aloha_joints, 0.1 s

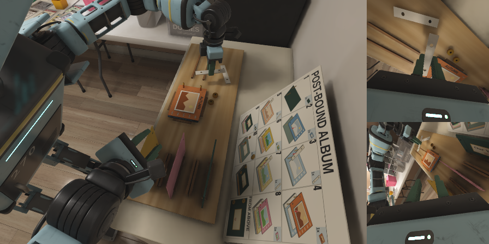R joints 137 40 -95 119 -69 29 35, 451 31 1030, 10 86 -50, 67 -43 -61, 34. L joints 141 62 -109 86 -81 89 -140, 542 445 907, -1 0 -100, 31 -95 0, 19. Torso joints 338. Camera 589 -180 1436, -15 56 -81, 98 21 -4
[2.453, 1.091, -1.898, 1.509, -1.419, 1.554, -2.437, 0.17, 2.385, 0.700, -1.662, 2.084, -1.212, 0.502, 0.608, 0.31, 0.338]

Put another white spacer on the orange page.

[2.468, 1.180, -1.885, 1.629, -1.438, 1.578, -2.567, 0.00, 2.311, 0.824, -1.617, 2.177, -1.235, 0.471, 0.423, 0.31, 0.338]
